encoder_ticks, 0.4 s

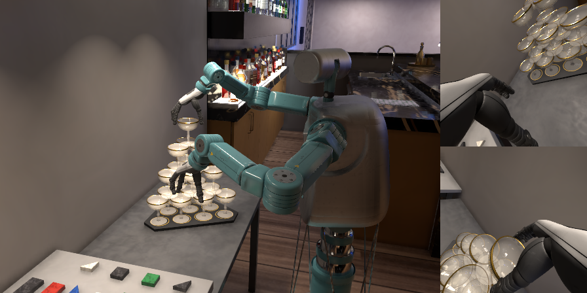R joints 102 5 -61 67 55 -90 39, 621 1 411, 0 0 -100, 97 26 0, 92, tips 15 -7 124, 22 101 125, 4 100 125. L joints 59 74 -44 115 74 -66 15, 496 330 252, 0 1 -100, -92 39 1, 96, tips 15 9 124, 21 -102 126, 4 -103 125. Torso joints 270. Base. Camera 81 1377 783, 27 -91 -31, -96 -28 1
3211,2104,1357,2810,2678,1018,2488,92,15,-7,124,22,101,125,4,100,125,2723,2885,1548,3361,2891,1301,2217,96,15,9,124,21,-102,126,4,-103,125,270,0,0,2048

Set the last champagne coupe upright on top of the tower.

3217,2101,1359,2803,2680,1015,2485,96,15,-9,124,21,102,125,4,103,125,2723,2885,1548,3362,2891,1301,2217,96,15,8,124,21,-103,125,4,-103,125,270,0,0,2048
